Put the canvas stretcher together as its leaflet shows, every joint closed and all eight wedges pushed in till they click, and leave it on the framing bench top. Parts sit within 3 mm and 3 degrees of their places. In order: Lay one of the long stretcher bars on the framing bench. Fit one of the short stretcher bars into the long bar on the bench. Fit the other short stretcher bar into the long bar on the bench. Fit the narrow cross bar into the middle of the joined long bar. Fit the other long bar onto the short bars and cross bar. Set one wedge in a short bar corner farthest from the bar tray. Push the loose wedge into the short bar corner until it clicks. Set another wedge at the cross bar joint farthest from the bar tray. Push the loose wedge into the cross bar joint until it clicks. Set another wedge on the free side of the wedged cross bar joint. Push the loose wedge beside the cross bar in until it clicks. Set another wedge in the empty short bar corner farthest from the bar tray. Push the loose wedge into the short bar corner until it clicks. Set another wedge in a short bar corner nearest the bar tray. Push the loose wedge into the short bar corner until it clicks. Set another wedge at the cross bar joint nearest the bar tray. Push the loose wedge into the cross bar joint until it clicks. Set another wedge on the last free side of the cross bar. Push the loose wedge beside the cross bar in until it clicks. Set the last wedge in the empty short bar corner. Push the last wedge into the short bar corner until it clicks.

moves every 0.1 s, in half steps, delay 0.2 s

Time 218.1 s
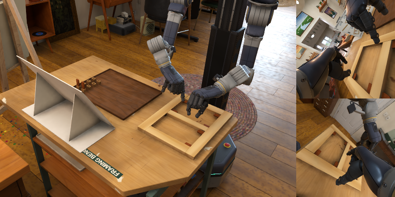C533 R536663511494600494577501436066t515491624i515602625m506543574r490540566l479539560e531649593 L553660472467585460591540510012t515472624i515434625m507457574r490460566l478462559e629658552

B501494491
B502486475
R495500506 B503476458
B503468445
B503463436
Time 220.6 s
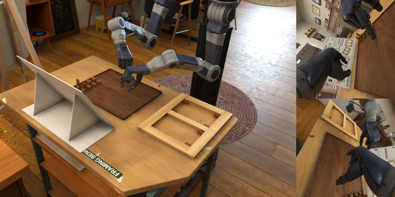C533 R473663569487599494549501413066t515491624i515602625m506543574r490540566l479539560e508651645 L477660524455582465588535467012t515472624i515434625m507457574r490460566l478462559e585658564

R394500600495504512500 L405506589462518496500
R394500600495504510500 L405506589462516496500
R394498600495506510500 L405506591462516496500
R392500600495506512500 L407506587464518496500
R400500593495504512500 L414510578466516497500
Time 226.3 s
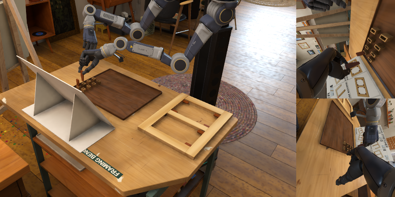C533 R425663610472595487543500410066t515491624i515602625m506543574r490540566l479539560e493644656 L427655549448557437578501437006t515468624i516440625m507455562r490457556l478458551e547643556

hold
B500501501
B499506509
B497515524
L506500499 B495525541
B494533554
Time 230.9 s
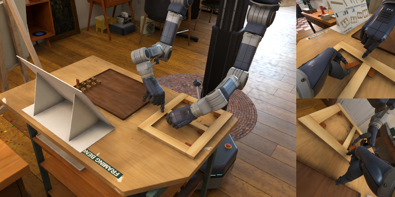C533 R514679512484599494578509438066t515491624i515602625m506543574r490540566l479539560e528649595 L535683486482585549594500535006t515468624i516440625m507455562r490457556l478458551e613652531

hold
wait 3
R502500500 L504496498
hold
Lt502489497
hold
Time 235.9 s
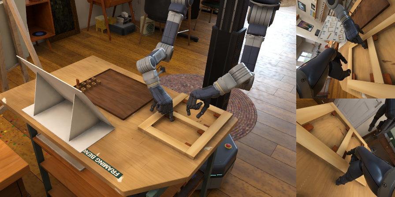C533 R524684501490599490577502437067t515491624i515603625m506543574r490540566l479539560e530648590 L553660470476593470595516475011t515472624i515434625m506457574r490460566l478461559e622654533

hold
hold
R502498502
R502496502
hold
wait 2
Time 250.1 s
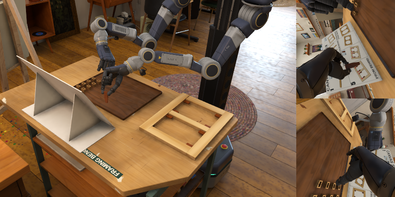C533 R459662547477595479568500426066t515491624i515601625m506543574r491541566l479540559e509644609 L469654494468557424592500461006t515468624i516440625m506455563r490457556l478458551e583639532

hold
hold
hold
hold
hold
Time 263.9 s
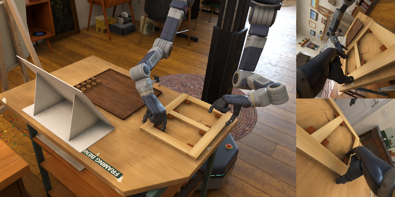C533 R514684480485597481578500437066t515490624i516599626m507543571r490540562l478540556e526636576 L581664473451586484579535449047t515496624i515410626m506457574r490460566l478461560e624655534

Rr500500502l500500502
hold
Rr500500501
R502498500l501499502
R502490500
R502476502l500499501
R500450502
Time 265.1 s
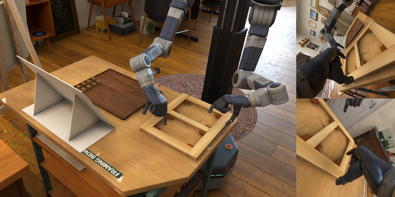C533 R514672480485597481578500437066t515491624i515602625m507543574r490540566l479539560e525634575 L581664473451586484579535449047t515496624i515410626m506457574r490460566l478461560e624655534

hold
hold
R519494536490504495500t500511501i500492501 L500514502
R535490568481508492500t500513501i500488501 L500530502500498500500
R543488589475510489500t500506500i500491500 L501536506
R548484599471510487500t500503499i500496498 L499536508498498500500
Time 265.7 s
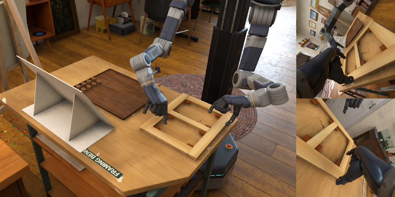C533 R517672484486596477577496436057t516497625i515596627m507543574r490540566l479539560e528643583 L581667472451586484579535449047t515496624i515410626m506457574r490460566l478461560e624655535

R550486603469510487500t500504500i500503499 L495532506
R551492597471510487500t500517500i500490501m500500498r500500498l500500498 L496516504
R543506577477508490500t499501500i499499500m500500501r499500500l500499500
R530528543487506493500m500500501r500500501l500500501
R515538516i500504499l500500501
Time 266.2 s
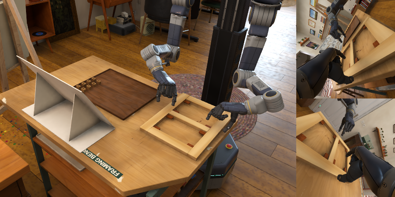C533 R530668509493588453568470434038t515511625i515586626m507543573r490540565l479539559e546658614 L580674473452586483579535450047t515496624i515410626m506457574r490460566l478461560e625656538

R506526503498500498500t500497500
hold
hold
hold
hold
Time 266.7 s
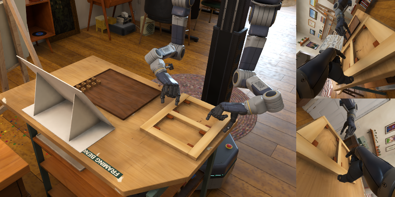C533 R533674512495586449566465434047t515504624i515589625m506543574r490540566l479539560e549658618 L580674473452586483579535450047t515496624i515410626m506457574r490460566l478461560e625656538

R504514500 L498514504
R506526497 L495526508
R509528495 L493526509
R511522495 L491520509
R511512495 L491510511
R511502493 L491502511
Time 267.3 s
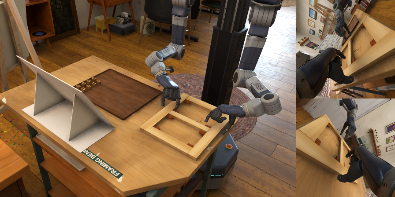C533 R534679511495586449566465434047t515504624i515589625m507543574r490540566l479539560e550659619 L579679474452586483579535450047t515496624i515410626m506457574r490460566l478461560e626657540

R509498495 L493498509
R506498497 L495498508
R504498496 L497500508
R502500496t501503500
Rt501505500 Lt501496501
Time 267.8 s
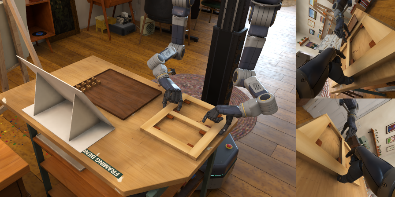C533 R536680509495586450566465434050t515501624i515589625m506543574r490540566l479539560e550658618 L577680476452586483579534450050t514498624i515410626m506457574r490460566l478461560e626657542

L500498504t502495501
R502498500t501507501 Lt502494501
Rt501507501 L500500504
Rt501503501i500505500 Lt502500501i499494500
Rt501494501i500513499 L500498504t503509500i500488499
R502496500t501491500i500513499 L500496504t503510499i500488499
Rt501491499 L500496502t502509498
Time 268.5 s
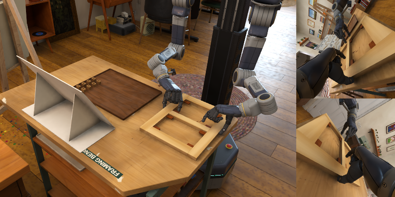C533 R536680509494586450566466434053t515500624i515592626m506543574r490540566l479539560e549658618 L577680477452586483579534450054t514500625i515406626m506457574r490460566l478461560e626657542

R500496502 Lt499504499
R500496502
L500496502t499500501
Rt499500500
R500492502 L502492502
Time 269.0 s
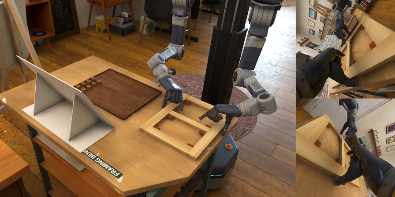C533 R536679508495586449566465434068t516490624i515603624m506543574r490540566l479539560e549658618 L577679477452586483579535450069t516510623i515397625m506457574r490460566l478461560e626657542

R500470502 L502470502
R500444502 L500444500
R502426502 L500426500
R502422502 L500422502
R502448502 L500450504
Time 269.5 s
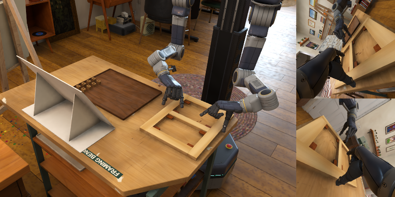C533 R536671508495586449566465434068t515490624i515603624m507543574r490540566l479539560e548658616 L577671477452586483579535450068t515510624i515397625m506457574r490460566l478461560e625657540

L500482502
hold
hold
R480492536509514491500 L511492513513484493500
R461486570516528481500 L522484526526468484500
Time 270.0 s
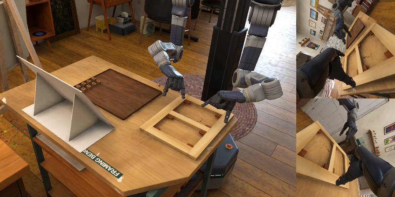C533 R537662508495586450566465434068t515490624i515603624m506543574r490540566l479539560e546658614 L577662477452586483579535450068t515510624i515397625m506457574r490460566l478461560e624656538

R453484586518534480500 L525480533530462483500
R453484588520534478500 L525480529530462483500
R451484586520534478500 L525482527530464481500
R452486584522534478500 L525484527530464481500
R454486584522534478500 L524484526530464483500
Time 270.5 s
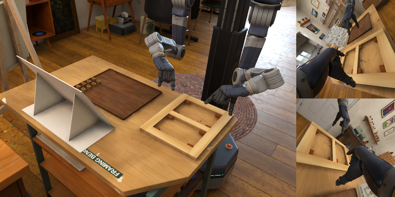C533 R526659528498593464541468415068t515490624i515603624m506543574r490540566l479539560e551659621 L583659483468594493594531484068t515510624i515397625m506457574r490460566l478461560e626657544

R453486586520534478500 L525482527530462483500
R451486588520534478500 L525482529530462481500
R451486586520534478500 L525484527530464483500
R456488576520530480500 L522488522523470486500
R463490569518526482500 L519490516519476488500e525500490
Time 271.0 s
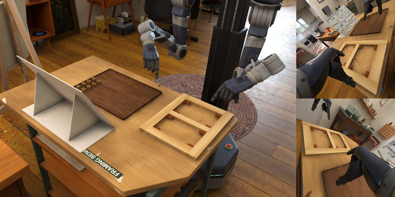C533 R513655551509598480505480402068t515490624i515603624m506543574r490540566l479539560e551659620 L590654491484598512596513524068t515510624i515397625m506457574r490460566l478461560e627658545

R466490561516524483500 L513492513515482489500e539500488
R471490551513520487500 L509496509509490495500e527500493
R476492544511518489500 L503498506504496498500e510500497
R478492540509516489500e471498505 L502498504
R485496529507510493500e474498516
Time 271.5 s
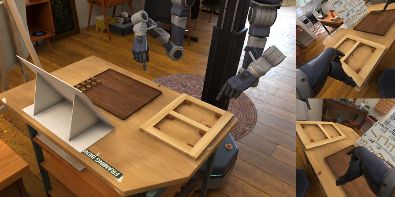C533 R504653567521597491481495402068t515490624i515603624m506543574r490540566l479539560e545658616 L594652495489597523591501542068t515510624i515397625m506457574r490460566l478461560e632658544

R492498515504504496500e484498515
R499498506
hold
R502500500
hold
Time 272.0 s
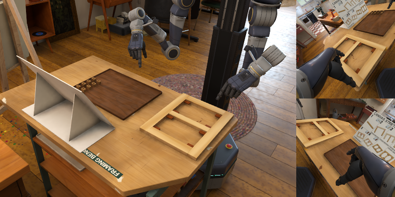C533 R501652573525597493474500403068t515490624i515603624m506543574r490540566l479539560e542658619 L594652495489597524591500542068t515510624i515397625m506457574r490460566l478461560e633658544

hold
hold
hold
L502498500
hold
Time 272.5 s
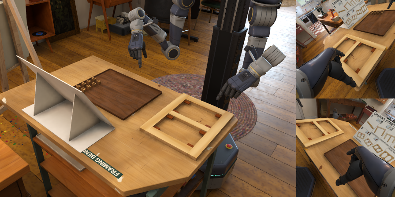C533 R501652573525597493474500403068t515490624i515603624m506543574r490540566l479539560e542658619 L594652495489597524591500542068t515510624i515397625m506457574r490460566l478461560e633658544

hold
hold
hold
hold
hold
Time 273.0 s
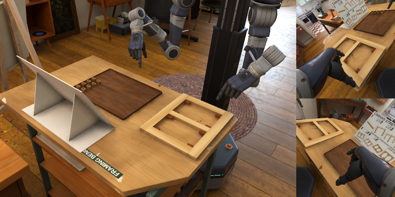C533 R501652573525597493474500403068t515490624i515603624m506543574r490540566l479539560e542658619 L594652495489597524591500542068t515510624i515397625m506457574r490460566l478461560e633658544

done
